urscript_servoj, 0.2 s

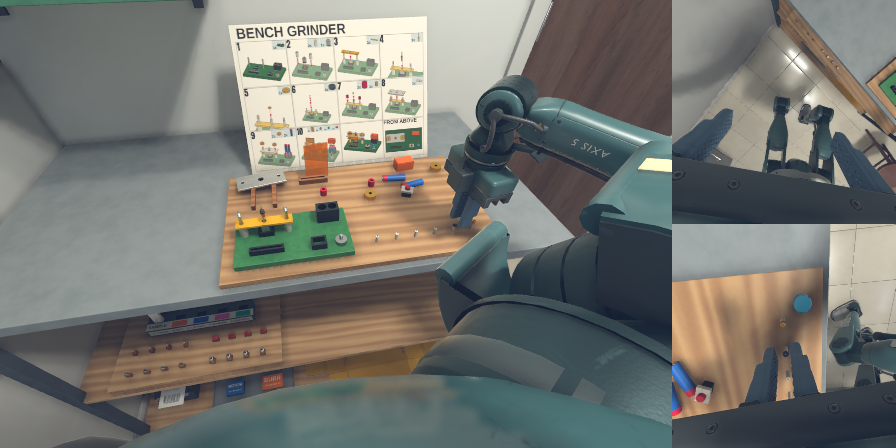R joints 117 115 -114 123 -99 97 -57, 248 -483 50, 0 0 -100, -93 38 0, 15. L joints 147 40 -114 101 133 -98 55, 376 179 340, 0 0 -100, 0 -100 0, 110. Torso joints 332. Base. Head -40 46. Camera 91 -52 441, 53 -45 -72, -65 -76 0
servoj([2.0420, 2.0065, -1.9966, 2.1552, -1.7292, 1.6857, -1.0014]) # right
rq_move(219) # right
servoj([2.5591, 0.6919, -1.9864, 1.7580, 2.3300, -1.7106, 0.9592]) # left
rq_move(0) # left
set_torso([0.332])
set_base([0.000, 0.000, 0.0000])
set_head([-0.7025, 0.8000])

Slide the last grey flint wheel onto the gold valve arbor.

servoj([2.0295, 2.0040, -2.0171, 2.1530, -1.7416, 1.6559, -0.9989]) # right
set_base([0.000, 0.000, -0.0001])
